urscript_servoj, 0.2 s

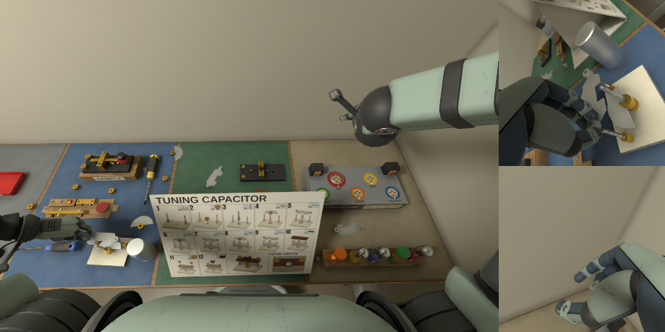R joints 145 22 24 126 51 31 60, 542 -258 332, 53 19 -82, 56 -81 18, 18, tips 13 19 105, 13 60 106, 5 37 62, -8 34 55. L joints 127 61 -38 86 -43 -45 -117, 286 480 95, 4 -4 -100, -30 95 -5, 5, tips 12 -28 104, 20 -47 106, 4 -45 106, -9 -36 47. Torso joints 831. Base. Head 0 58. Camera 122 2 748, 53 0 -85, 0 -100 0
servoj([2.5380, 0.3770, 0.4160, 2.1951, 0.8983, 0.5415, 1.0551]) # right
rq_move(199) # right
set_thumb([0.013, 0.019, 0.105]) # right
set_index([0.013, 0.060, 0.106]) # right
set_middle([0.005, 0.037, 0.062]) # right
set_ring([-0.008, 0.034, 0.055]) # right
servoj([2.2082, 1.0723, -0.6565, 1.5051, -0.7540, -0.7810, -2.0484]) # left
rq_move(238) # left
set_thumb([0.012, -0.028, 0.104]) # left
set_index([0.020, -0.047, 0.106]) # left
set_middle([0.004, -0.045, 0.106]) # left
set_ring([-0.009, -0.036, 0.047]) # left
set_torso([0.831])
set_base([0.000, 0.000, 0.0000])
set_head([0.0006, 1.0135])

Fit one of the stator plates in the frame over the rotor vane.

set_thumb([0.014, 0.018, 0.105]) # right
servoj([2.1937, 1.0785, -0.6416, 1.4980, -0.7493, -0.7804, -2.0511]) # left
rq_move(255) # left
set_thumb([0.013, -0.038, 0.100]) # left
set_index([0.019, -0.041, 0.103]) # left
set_middle([0.004, -0.041, 0.104]) # left
set_base([0.000, 0.000, 0.0004])
set_head([-0.0015, 1.0109])
